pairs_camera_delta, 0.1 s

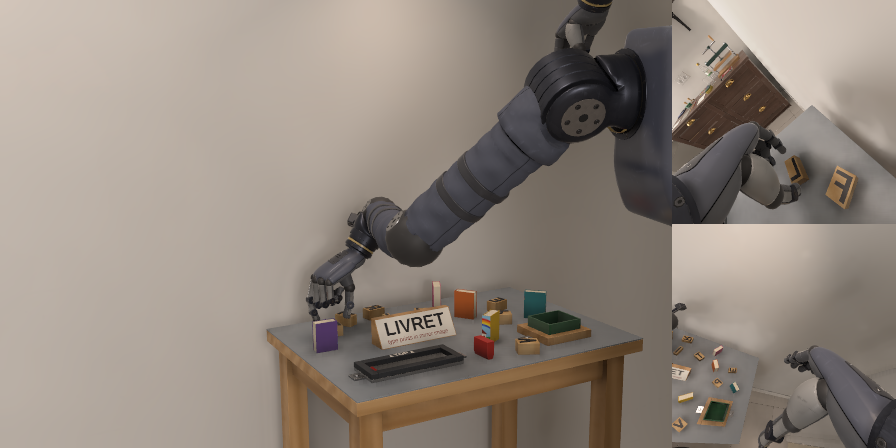R 436 -275 1504, 3 98 20, -15 -19 97, 96, tips 15 -12 123, 21 106 124, 4 106 125, -13 107 122, -28 104 102. L -9 180 1623, 3 98 19, 94 -9 32, 31, tips 15 -15 125, 15 -78 126, 6 -43 74, -10 -40 66, -22 -39 60. Camera 1340, -3 -98 -20

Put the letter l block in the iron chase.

R: position x=+0 y=+0 z=+0 | L: position x=+1 y=+16 z=+3 rotation rx=+0.0 ry=+0.1 rz=+0.1 grip=+1 thumb thumb_x=+0 thumb_y=+0 thumb_z=+0 index index_x=+0 index_y=+0 index_z=+0 middle middle_x=+0 middle_y=+0 middle_z=-1 little little_x=+0 little_y=+0 little_z=+0
